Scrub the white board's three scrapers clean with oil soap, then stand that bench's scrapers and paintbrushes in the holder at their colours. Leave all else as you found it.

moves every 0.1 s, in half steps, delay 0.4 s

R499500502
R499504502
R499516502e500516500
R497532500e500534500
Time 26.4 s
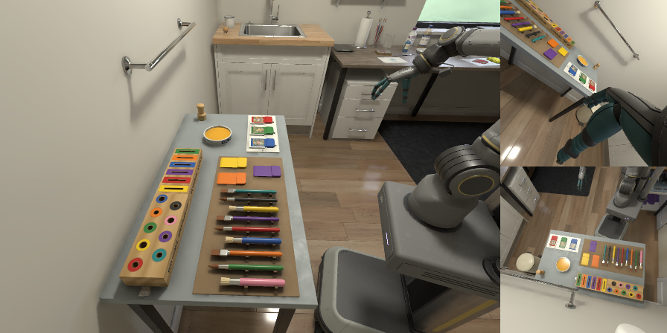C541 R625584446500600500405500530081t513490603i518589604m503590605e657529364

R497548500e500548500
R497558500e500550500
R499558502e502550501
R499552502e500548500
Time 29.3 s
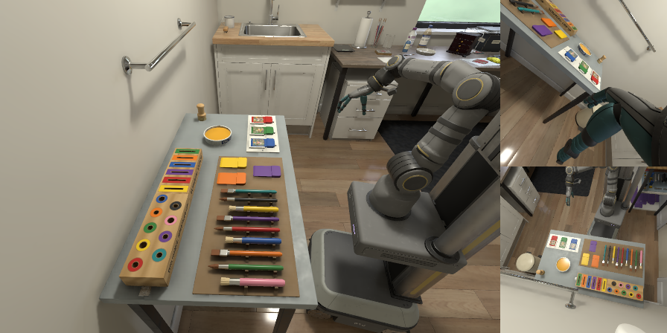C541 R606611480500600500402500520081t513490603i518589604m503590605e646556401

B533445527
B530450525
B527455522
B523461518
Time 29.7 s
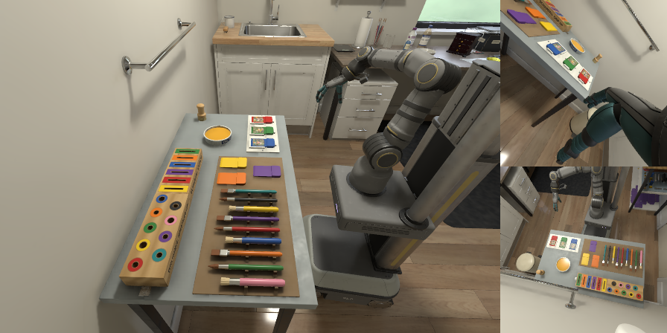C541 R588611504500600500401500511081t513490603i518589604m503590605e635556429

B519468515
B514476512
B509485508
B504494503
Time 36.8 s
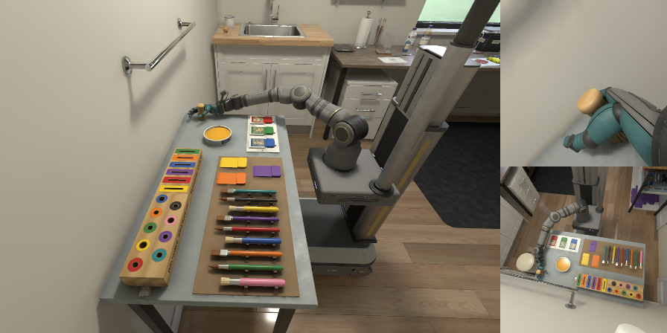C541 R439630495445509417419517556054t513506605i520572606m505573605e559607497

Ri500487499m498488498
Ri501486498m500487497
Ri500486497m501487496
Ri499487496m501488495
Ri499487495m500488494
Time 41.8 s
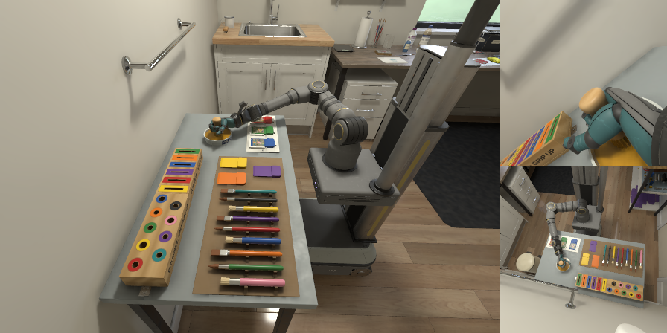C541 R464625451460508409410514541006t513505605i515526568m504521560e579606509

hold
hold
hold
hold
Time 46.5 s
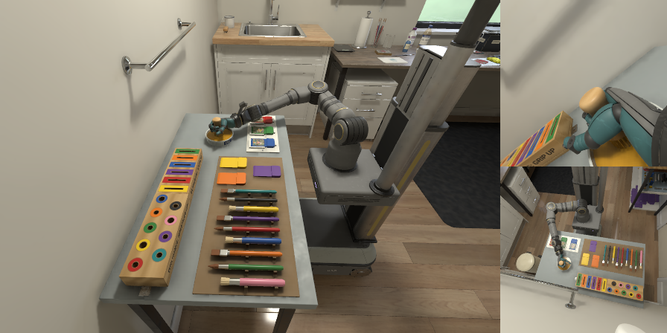C541 R464625451460508409410514541006t513505605i515527567m504521560e580606509

R620498460500466500500
R619512459500466500500
R617520460500466500500
R605530463500470500500
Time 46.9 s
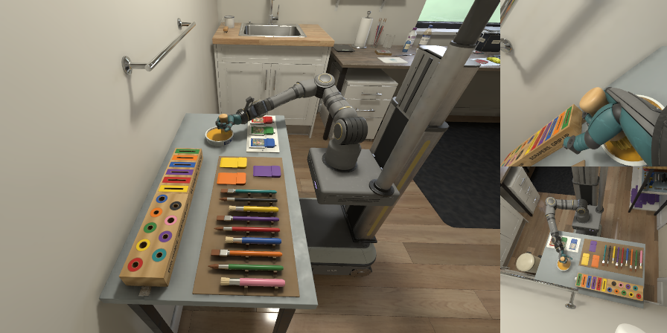C541 R478618446472507404405514529006t513505605i515527567m504521560e590595508

R592536469500474500500
R566540476499482498500
R541536490
R520526516
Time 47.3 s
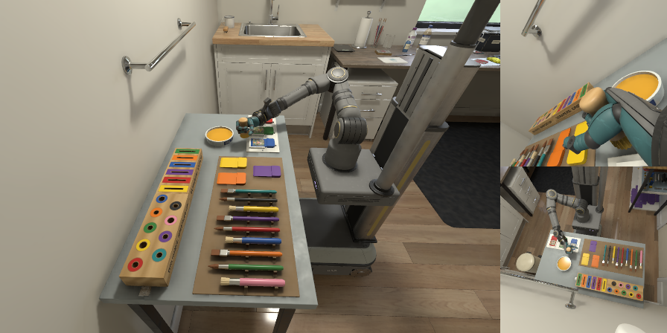C541 R500620439492507401401514509006t513505605i515527567m504521560e601591508

R508512545
R501506568502498499500
R497506573
R499506527499500498500
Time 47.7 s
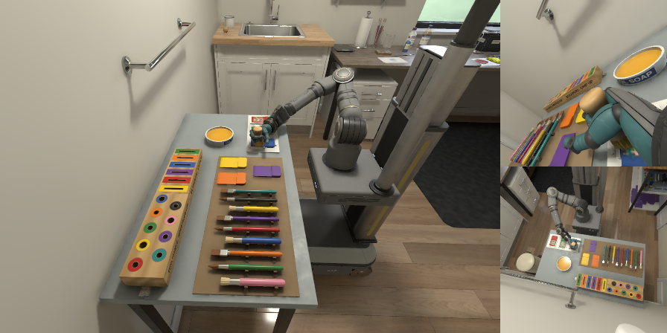C541 R511626435501506400401515500006t513505605i515527567m504521560e604592509

R498504471
R496504428
R496504424
R497504473
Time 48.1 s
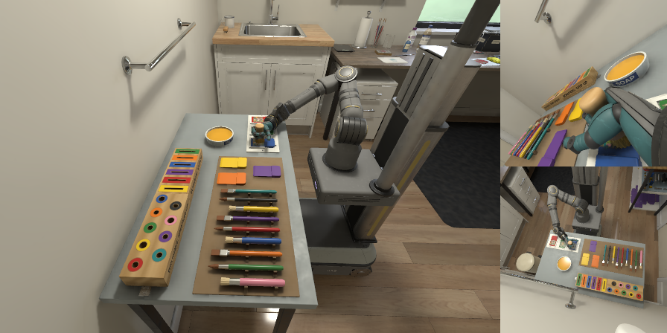C541 R513627446503508400401514498006t513505605i515527567m504521561e607590507

R499504532
R499504572
R498504578
R497504528
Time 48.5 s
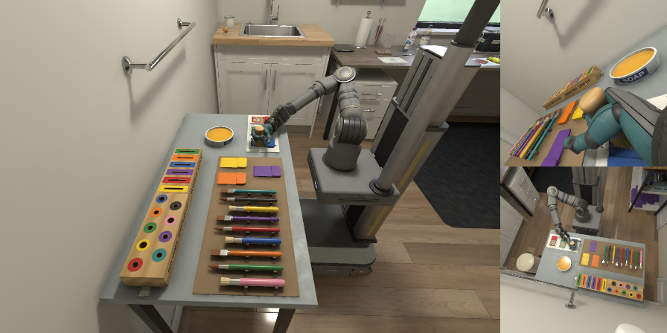C541 R513627435503508400401514499007t513505605i515527567m504521561e605592508

R498504471
R496504428
R498504423
R499504472
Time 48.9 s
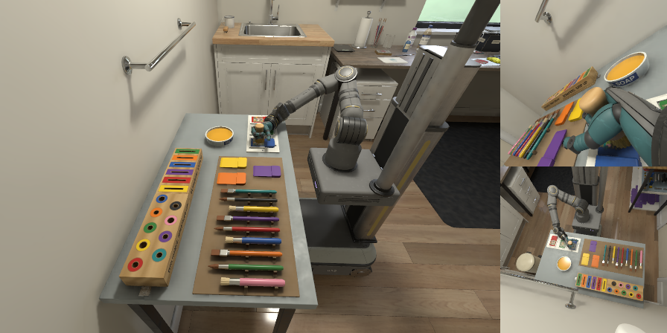C541 R513627446503508400401514498007t513505605i515527567m504521561e607590507

R499504532
R499504565
R500504569
R499504546
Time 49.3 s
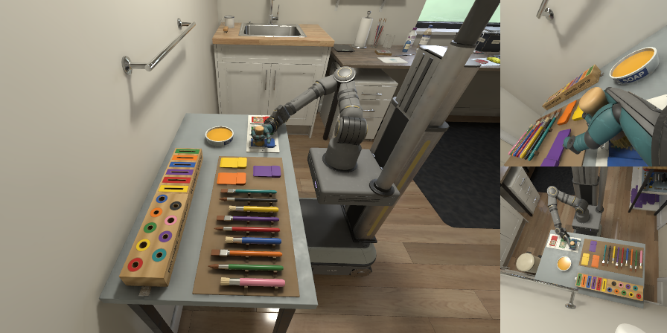C541 R512627435503508400401514499007t513505605i515527567m504521561e605592508

hold
R497504509
hold
hold
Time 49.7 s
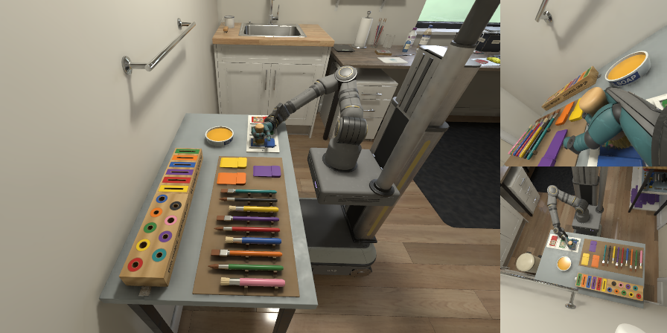C541 R513627445503508400401514498007t513505605i515527567m504521561e607589507

R497504481
R497504454
R497502430
R496502428
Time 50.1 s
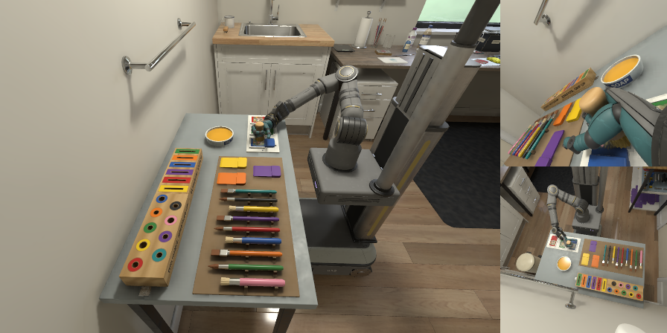C541 R513627446503508400401514498007t513505605i515527567m504521561e607589507

R498502475
R499504532
R499504572
R500504577
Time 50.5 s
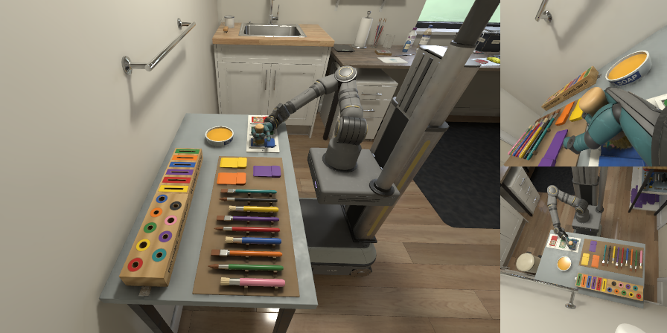C541 R513627440502508400401514499007t513505605i515527567m504521561e606591508

R499504527
R496502469
R496502428
R497504426
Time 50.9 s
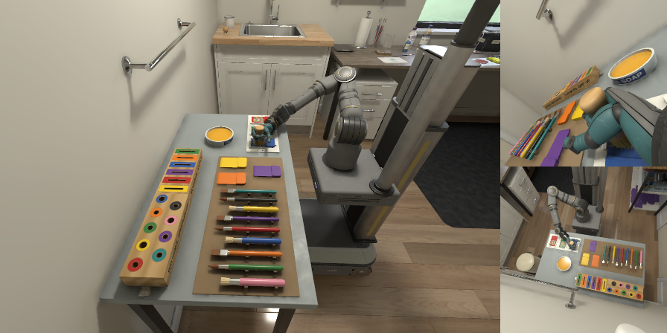C541 R513627441503508400401514498007t513505605i515527567m504521561e606590508

R498504475
R499502532
R499502572
R498504578
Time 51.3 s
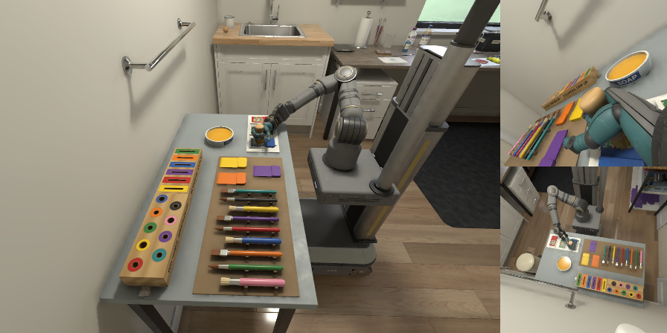C541 R513627438503508400401514499007t513505605i515527567m504521560e605591508

R499504527
R496504469
R496502428
R496502424
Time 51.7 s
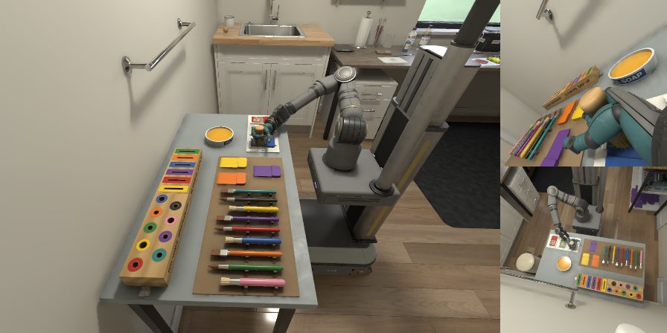C541 R513627443503507400401514498007t513505605i515527567m504521561e607590507

R499504472
R500504533
R500504574
R498502578
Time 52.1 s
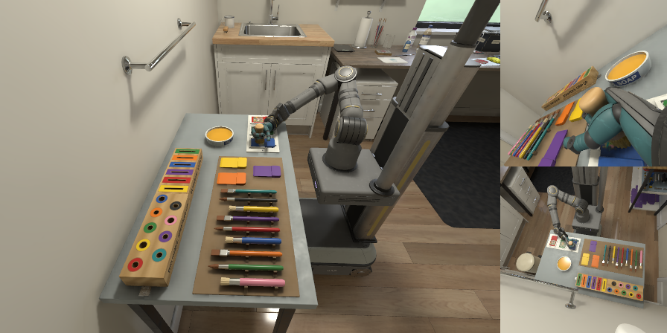C541 R513627440503508400401514499007t513505605i515527567m504521561e606591508

R499502527
R496504469
R496504428
R497504426
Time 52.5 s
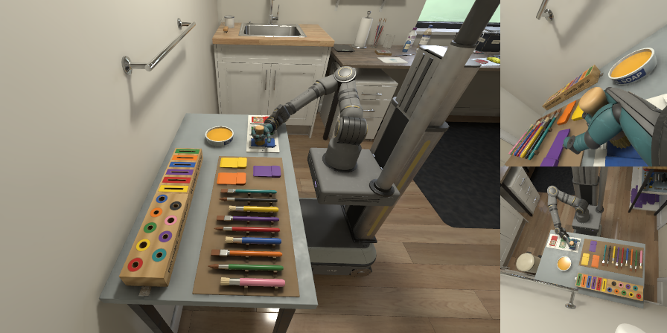C541 R513627443503508400401514498007t513505605i515527567m504521561e607590507

R499502472
R500502529
R499504565
R497502573497502499500
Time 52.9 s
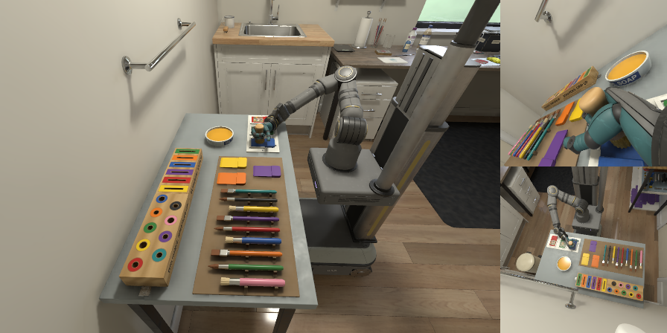C541 R512627438503508400401514499007t513505605i515527567m504521561e605591508

R495492570499510498500
R493486566499520498500
R492494565497526499500
R494510564497526499500
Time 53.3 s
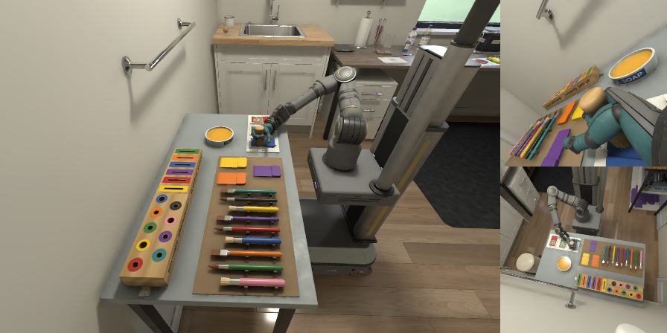C541 R513627442503507400401514498007t513505605i515527567m504521561e607590507

R495514565
R498508563500508500500
R499504565
R500504562
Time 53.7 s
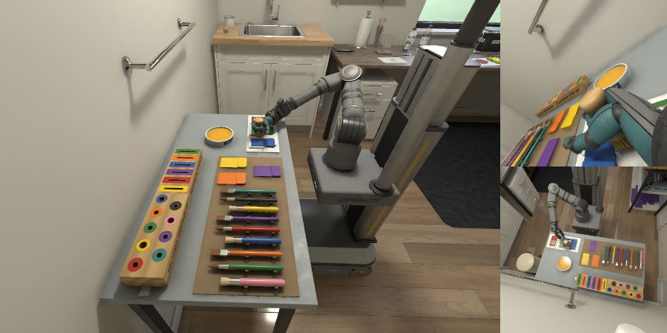C541 R511626455491507401402514510006t513505605i515527567m504521560e613590506

R499504543
hold
R499504506
hold
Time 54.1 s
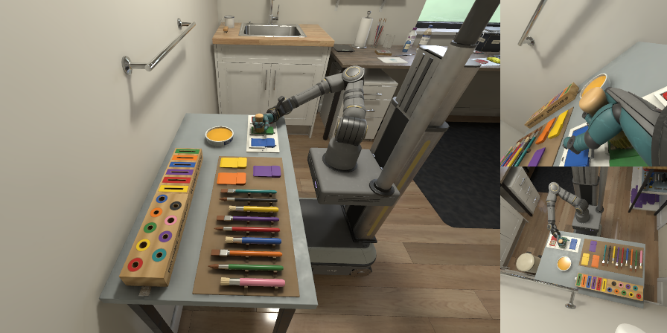C541 R511627466485507401402514516006t513505605i515527567m504521560e614589506

hold
R497502478
R497502454
R496502428
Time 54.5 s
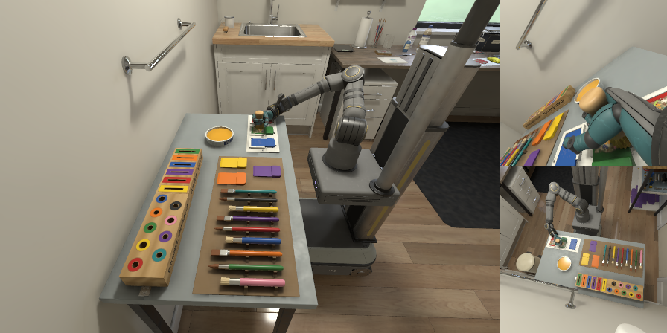C541 R511627470485507401402514516006t513505605i515527567m504521560e614589506

R496502428
R499502472
R501502531
R501502571
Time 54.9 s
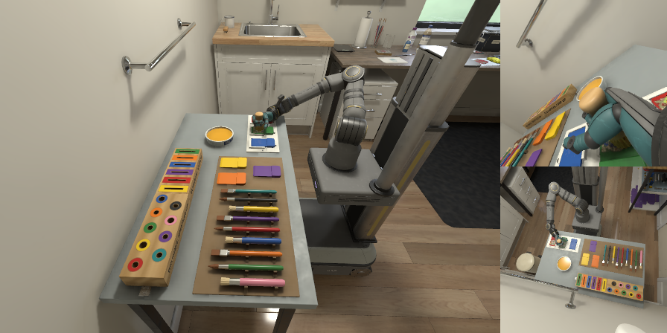C541 R511627464485508401402514516007t513505605i515527567m504521560e614589506

R501502575
R500502526
R498502468
R495502427
